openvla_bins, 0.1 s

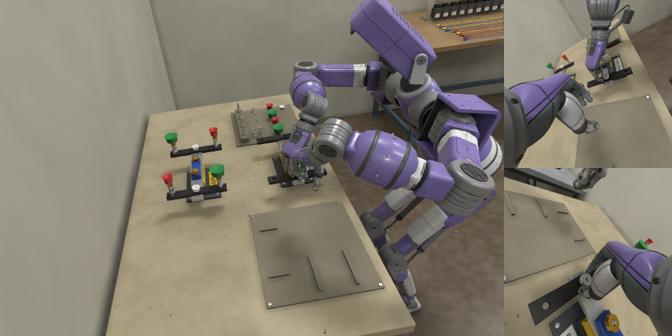R 151 9 1187, 10 79 60, -73 47 -50, 18, tips 15 23 125, 16 70 125, 6 44 74, -10 40 66. L 157 35 975, 9 80 60, 50 48 -72, 42, tips 15 -18 124, 24 -75 126, 6 -75 125, -10 -40 66. Base. Camera 825, -9 -79 -60

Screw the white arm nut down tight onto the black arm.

128 129 128 127 124 125 49 128 128 128 128 128 128 128 128 128 128 128 128 128 128 128 128 128 128 110 128 128 128 128 128 128 128 128 128 128 128 128 128 128 128
